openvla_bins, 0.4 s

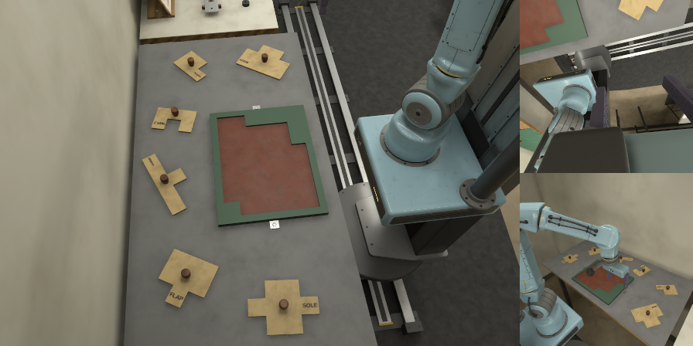R 154 -408 985, 0 52 85, -12 -85 52, 72. Base. Camera 921, 0 -52 -85

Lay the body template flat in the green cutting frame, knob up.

114 130 152 128 145 157 120 128 128 128
